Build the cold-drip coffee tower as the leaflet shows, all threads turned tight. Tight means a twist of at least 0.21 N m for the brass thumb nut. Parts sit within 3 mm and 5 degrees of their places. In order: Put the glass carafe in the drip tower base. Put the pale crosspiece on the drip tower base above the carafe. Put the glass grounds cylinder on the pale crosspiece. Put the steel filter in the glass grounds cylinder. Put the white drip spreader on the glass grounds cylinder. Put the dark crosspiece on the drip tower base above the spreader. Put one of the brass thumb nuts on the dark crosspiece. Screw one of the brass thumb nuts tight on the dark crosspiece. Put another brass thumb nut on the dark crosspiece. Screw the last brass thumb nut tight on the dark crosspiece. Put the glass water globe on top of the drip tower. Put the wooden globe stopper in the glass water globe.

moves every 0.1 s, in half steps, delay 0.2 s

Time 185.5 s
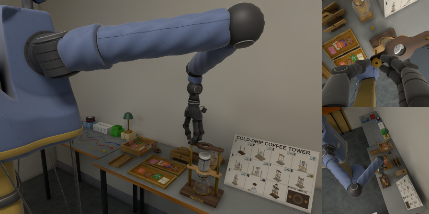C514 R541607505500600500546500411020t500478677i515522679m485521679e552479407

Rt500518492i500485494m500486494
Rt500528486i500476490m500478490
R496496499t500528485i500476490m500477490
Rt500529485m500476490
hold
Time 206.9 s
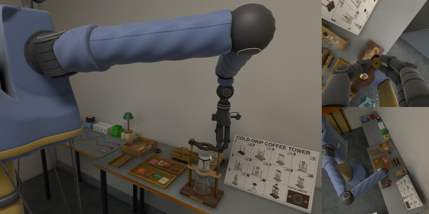C514 R573606484500600500477501403017t500480676i515519678m485519678e549485384

R497498501500594500500
R496498499502594501500e499510497
R497498498502594501500
R497496498500594500500
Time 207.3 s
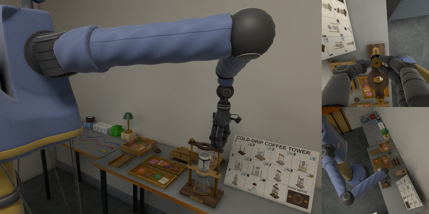C514 R573606483500600500418500443017t500479676i515519678m485519678e549487384

R496498499500594500500
R496498499500592500500e501510498
R496498499500592500500
R496498499501594498500e499508497
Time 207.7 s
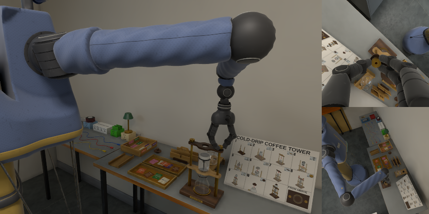C514 R573606483500600500401500511017t500479676i515518677m485518678e549489383

R496498499503594499500
R493498500502594501500
R493498500502594501500e501508498
R494498501502594501500
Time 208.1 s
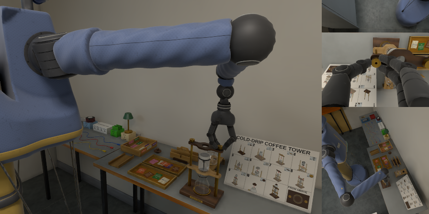C514 R573606483501600500432500573017t500479676i515518677m485518678e548491382

R494498501500594500500
R494498501500594500500t500509497i500495499m500497498e501510503
R494498501502594501500
R494498501502594501500
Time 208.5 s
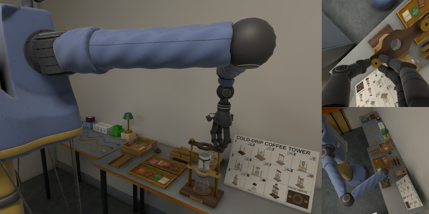C514 R573606482501600500498500600017t500479676i515518677m485518678e549492382

R493498503502594501500e500506500
R493498503501594498500
R495498504501594498500t500506498i500496499m500497499
R495498504502594501500t500502500i500499500m500499500
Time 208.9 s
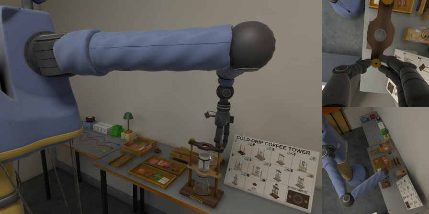C514 R572606482500600500565500576017t500479676i515518678m485519677e548494382

R495498504502590501500t500499500i500501500m500501500e501506503
R496498502500562500500t500497500i500502500m500502500
Rt500496500i500504500m500502500
R496496499500504500500t500495500i500506500m500503500
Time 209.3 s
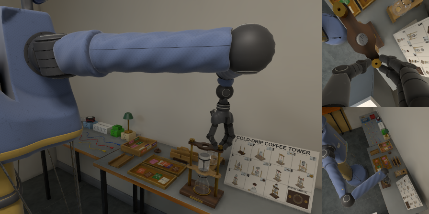C514 R572607483500600500598500519019t500478677i515519678m485521678e549495382

Rt500491500i500511500m500511500
Rm500509500
Rm500506500
R497498501501492498500t500498500
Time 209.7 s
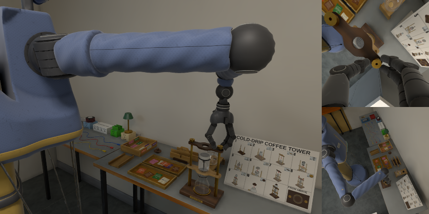C514 R572607483500600500599500514034t500471677i515527678m485528678e549495382

R498496499500460500500
R498494499500424500500
R498494499500410500500e499494497
R498496499498408499500
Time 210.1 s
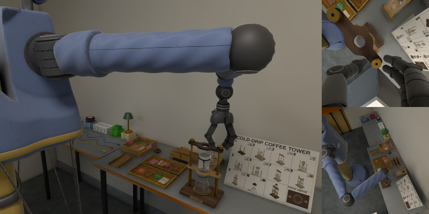C514 R572606483500600500594500535041t500467677i515531678m485531678e548495381

R498494499498406499500
R497496498498406499500e499494497
R498494499500406500500
R497494501500408500500
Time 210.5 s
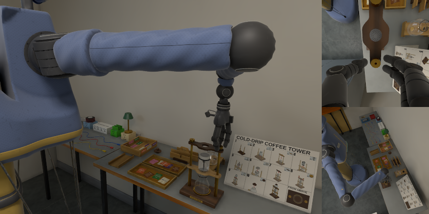C514 R572606483500600500547500588041t500467677i515531678m485531678e548493382

R498496499498408499500e500492500
R500496500498406499500
R498494503498406499500
R496496502500408500500e500494500
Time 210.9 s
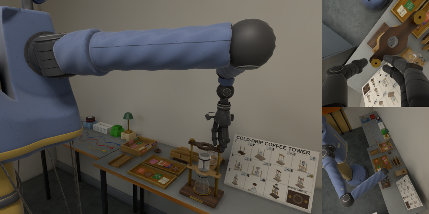C514 R573606482500600500477500597041t500467677i515531678m485531678e548492382

R499498502500408500500
R499496502498406499500
R497498501498406499500e501492506
R497496501500408500500
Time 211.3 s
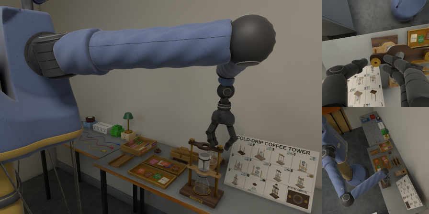C514 R573606483500600500419500558041t500467677i515531678m485531678e548490383

R496494502500406500500
R496496502499408497500e501494506
R496498502499408497500
R496496502500406500500e499490504
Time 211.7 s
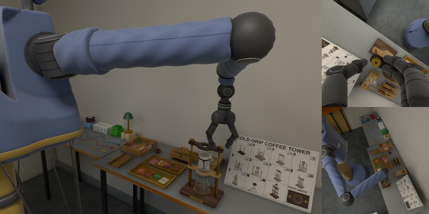C514 R573606483500600500400500490041t500467677i515531678m485531678e548488383

R496498502500406500500
R496496502498406499500
R494496501498408499500e501492506
R494496501500406500500
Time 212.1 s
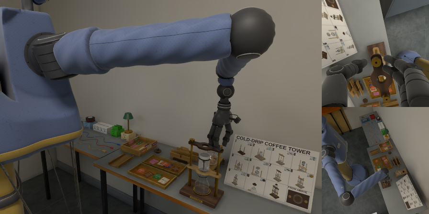C514 R573606484500600500432500427041t500467677i515531678m485531678e548486384

R494496501500408500500t500502500i500499500m500499500
R494498498498408499500t500505500i500495500m500495500e501494503
R496498499498406499500
R494498501500406500500t500505500i500495500m500495500e499488504
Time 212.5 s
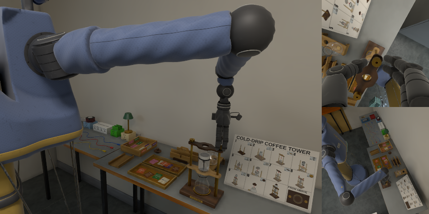C514 R573606484500600500497500400040t500468677i515531678m485531678e548484385

R496498499500406500500t500501500i500499500m500499500
R496496499498406499500t500503499i500498499m500498499
R494498498498406499500t500502500i500498500m500498500
R496498499500408500500t500503500i500498500m500498500e499490502
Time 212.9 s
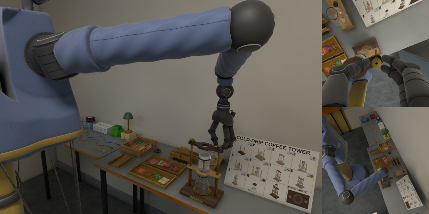C514 R572606484500600500564500423030t500473676i515526678m485526678e548481386

R497498498500440500500t500505498i500496499m500496499
R497496501500478500500t500501500i500500501m500500501
Rt500499501i500500501m500500501
hold
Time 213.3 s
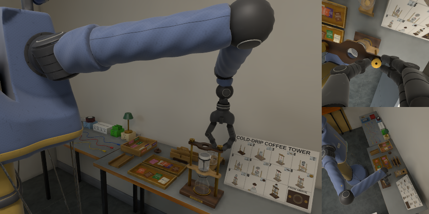C514 R572606483500600500595500468023t500477675i515523677m485523677e548480386

R497498498
R495498497
R495496497
hold
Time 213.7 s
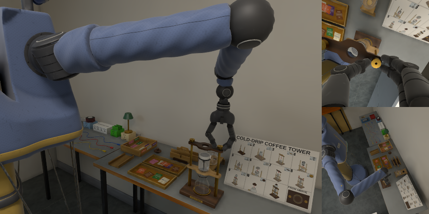C514 R572607483500600500595500468026t500475677i515524678m485524678e548480386

R496496499
Rt500506500i500494500m500494500
hold
Rt500506500i500494500m500494500
Rt500500499i500499499m500494499
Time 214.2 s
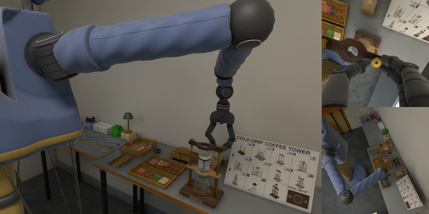C514 R572606483500600500595500468021t500478677i515522679m485521679e548480386

Rt500504498i500496498m500497499
Rt500510496i500491497m500494497
Rt500513496i500489497m500492497
hold
R497496501500516500500
R497496501500552500500
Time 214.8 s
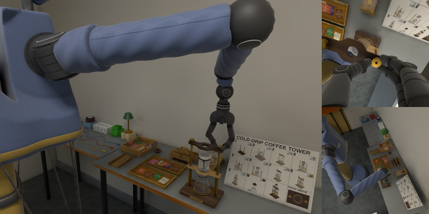C514 R572606483500600500595500468017t500480677i515520679m485518678e548480386

R497498501501582498500m500492497
R499498502501592498500t500512495i500490496e502514497
R499496502500592500500t500514494i500489496m500490496
R498498499502594501500t500516494i500488496m500489496e502512501
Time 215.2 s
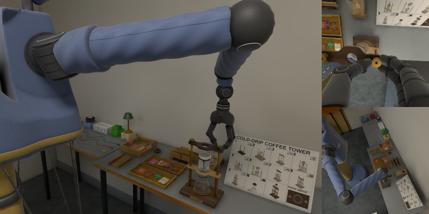C514 R572606483501600500571500430017t500480677i515520679m485518678e548482385

R498496499502594501500i500488496
R498496499500594500500
R498498499500594500500e502510501
R498496499500594500500
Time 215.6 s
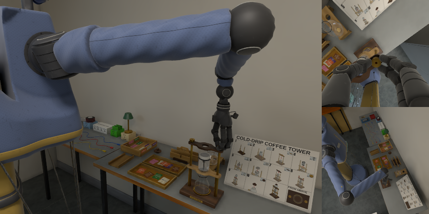C514 R572606483500600500507500400016t500480677i515519678m485517678e548485385

R498496496500594500500
R498498496500594500500e501512496
R498498496500594500500
R498498496500594500500
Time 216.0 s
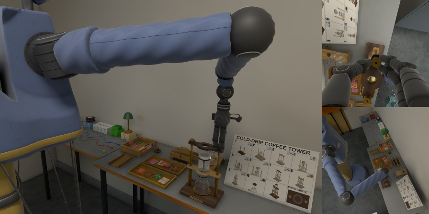C514 R573606483500600500440500420016t500479677i515519678m485517678e548486384

R496498495500594500500e501512496
R496498495500594500500
R496498495500594500500e499508497
R495498497500594500500
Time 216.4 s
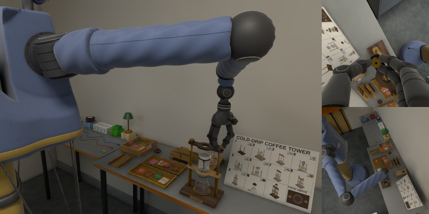C514 R573606483500600500402500480016t500480677i515519678m485517678e548489383

R495498497500592500500
R495498497500594500500e501508496
R495498497502594501500
R494498498502592501500
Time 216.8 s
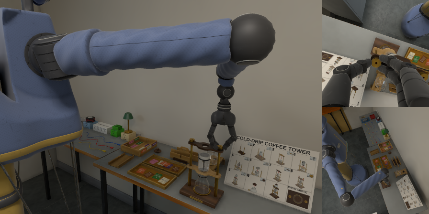C514 R573607482500600500414500550016t500480677i515519678m485517678e548490382

R492498497500592500500e501510496
R492498497500594500500e500504500
R491498499500594500500
R491496499500592500500
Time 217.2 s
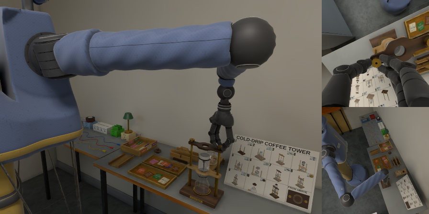C514 R573607482500600500469500595016t500480677i515519678m485518678e548492382

R493498500502594501500
R493498500502594501500e501508503
R492498502500592500500
R493498503500594500500
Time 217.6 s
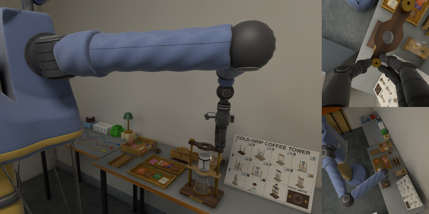C514 R572607482500600500547500588016t500480677i515520678m485518678e548494381

R493498503502594501500t500509497i500493498m500494498e501508503
R493498503502594501500t500501500i500499500m500499500
R494498501500584500500t500499500i500501500m500501500
R496498502500550500500t500497500i500502500m500502500
